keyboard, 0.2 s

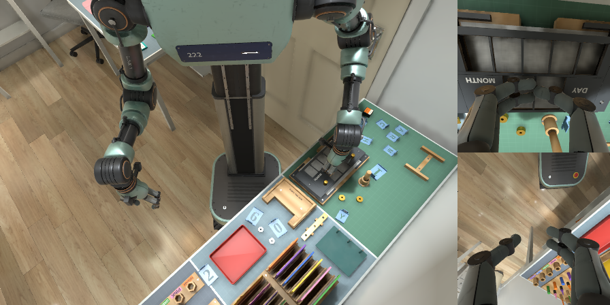R -353 866 323, 0 100 0, 100 0 -5, 41, tips 0 -30 145, 12 28 147, -12 28 147. L 300 1034 502, 3 100 3, 74 -4 67, 0, tips 0 9 130, 12 -5 131, -12 -5 131. Base. Camera 1069, -8 87 49, 100 10 0

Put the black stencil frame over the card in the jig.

L> f5 w1
